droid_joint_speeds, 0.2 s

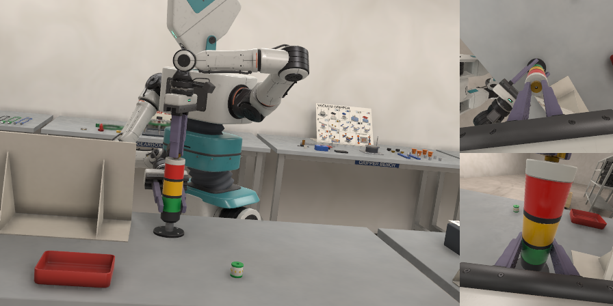R joints 37 0 -77 93 -1 -39 41, 424 279 84, 50 80 -34, 84 -54 0, 54. L joints 137 51 -127 110 -63 84 162, 412 262 237, 0 0 -100, 91 41 0, 24. Torso joints 351. Base. Camera 1518 1425 514, -74 -65 -16, -67 74 11

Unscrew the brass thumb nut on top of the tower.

[0.00, 0.00, 0.00, 0.00, 0.00, 0.00, 0.00, 0.65, 0.00, 0.00, 0.00, 0.00, 0.00, 0.00, 0.06, 0.73, 0.000, 0.000, 0.000, 0.00]
